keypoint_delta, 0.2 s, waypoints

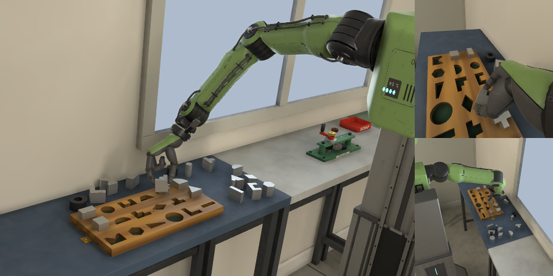R -55 693 1376, 14 91 -39, -99 12 -7, 18, tips 14 24 124, 15 69 125, 6 45 63, -10 42 56. Camera 786, 4 37 93, 99 -12 0

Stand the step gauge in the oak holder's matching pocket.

R497498479458506497489500506t503519495i503483495m500500500r500500500
